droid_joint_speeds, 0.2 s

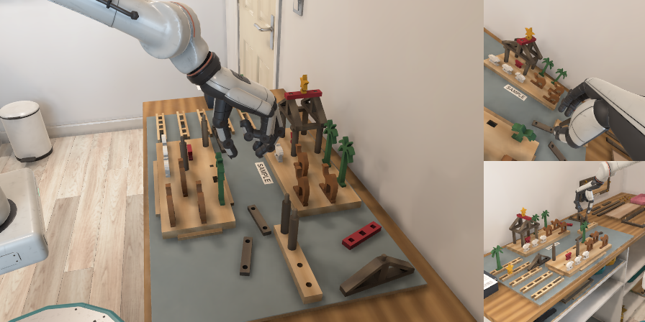R joints 24 5 110 2 33 -24, 613 -205 217, 0 0 -100, 96 -27 0, 35, tips 21 38 177, 33 95 178, 9 94 178, -14 57 93, -30 55 84. Torso joints 501. Base. Camera 280 -807 630, 40 74 -54, 88 -48 -1

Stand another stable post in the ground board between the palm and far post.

[0.38, 0.38, -0.49, 0.35, 0.21, -0.70, 0.74, 0.000, 0.000, 0.000, 0.000, 0.000, 0.000, 0.000, 0.000, 0.000, 0.000, 0.000, 0.000, 0.000, 0.000, 0.000, 0.000, 0.000, 0.000, 0.00]
